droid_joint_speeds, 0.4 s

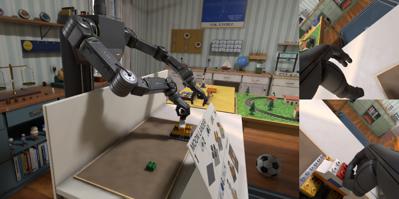R joints 47 9 -80 81 13 -72 75, 517 49 116, 0 0 -100, 100 4 0, 0, tips 14 34 89, 16 42 90, 5 37 55, -8 33 49, -18 33 44. L joints 62 49 -90 90 35 -48 66, 577 250 151, 0 0 -100, -100 -5 0, 56, tips 13 -5 104, 20 -73 105, 5 -73 105, -9 -33 56, -18 -32 50. Torso joints 842. Base. Camera 644 -920 481, -30 91 -27, 95 32 3

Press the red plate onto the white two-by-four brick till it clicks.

[0.03, 0.04, 0.04, 0.14, 0.03, -0.12, -0.02, 0.99, -0.005, -0.025, 0.015, -0.004, 0.023, 0.018, 0.000, 0.002, -0.007, 0.000, 0.003, -0.005, -0.001, 0.003, -0.003, 0.00, 0.02, 0.00, 0.04, -0.02, -0.01, 0.02, 0.31, 0.000, 0.000, 0.000, 0.000, 0.000, 0.000, 0.000, 0.000, 0.000, 0.000, 0.000, 0.000, 0.000, 0.000, 0.000, 0.001, 0.000, 0.000, 0.000]
